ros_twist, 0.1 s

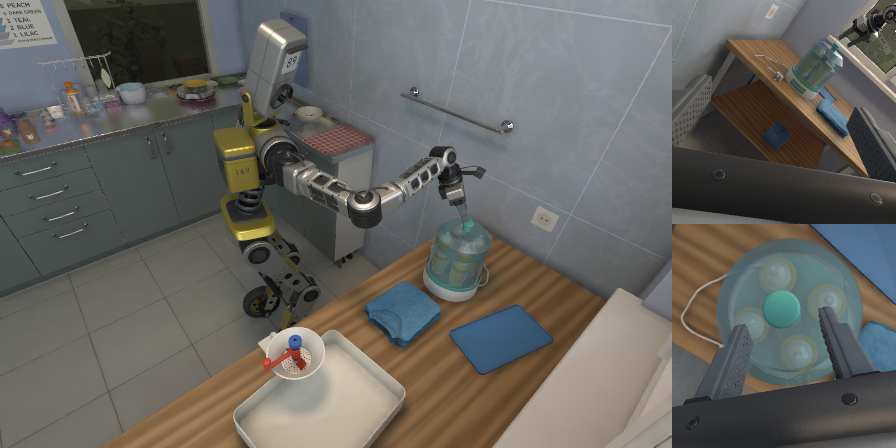R 524 -506 323, 41 -29 -87, -58 -81 0, 55. L 252 307 305, 62 -78 -7, -70 -60 40, 110. Base. Camera -244 -1154 988, 35 70 -62, 91 -42 3

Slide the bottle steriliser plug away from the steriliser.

right_twist: {linear: {x: -0.103, y: 0.061, z: 0.136}, angular: {x: 0.00, y: 0.00, z: 0.00}}
right_gripper: {position: 0.055}
left_twist: {linear: {x: 0.000, y: 0.000, z: 0.000}, angular: {x: 0.00, y: 0.00, z: 0.00}}
left_gripper: {position: 0.110}
cmd_vel: {linear: {x: 0.000, y: 0.000}, angular: {z: 0.00}}
